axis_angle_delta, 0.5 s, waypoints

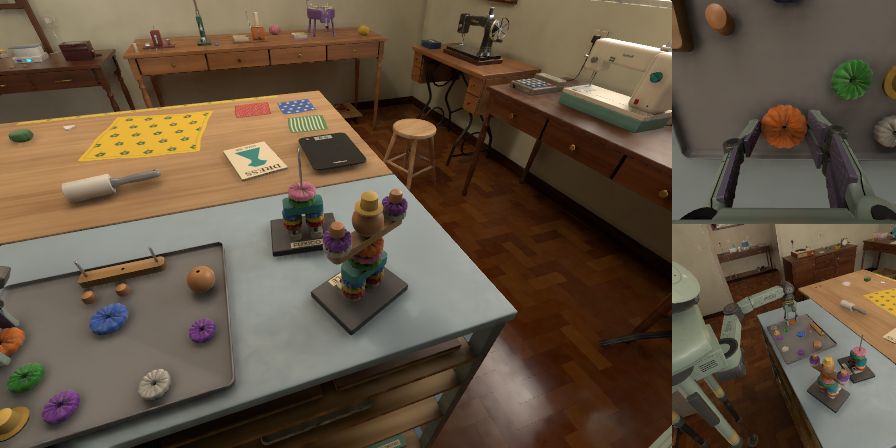R 720 302 875, 0 0 -100, -98 18 0, 59. Base. Camera 231 -41 1337, 67 -37 -64, -48 -88 0

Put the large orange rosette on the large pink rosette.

position: -0.1 -0.1 0.6; gripper: 3.8
base: 0.0 0.0 0.0
